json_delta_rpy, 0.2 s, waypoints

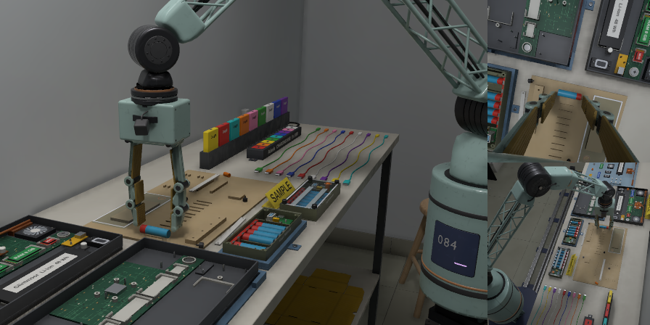R 845 -262 866, 0 0 -100, 53 -85 0, 72. Base. Camera 1403 696 1299, -61 -74 -28, -78 63 2

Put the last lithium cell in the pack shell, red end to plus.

{"arm": {"position": {"x": 4.1, "y": 1.9, "z": 8.0}, "rotation": {"roll": -0.1, "pitch": -0.1, "yaw": 32.2}, "grip": 0.14}, "base": {"forward": 0.5, "left": 0.3, "turn_left": 0.0}}
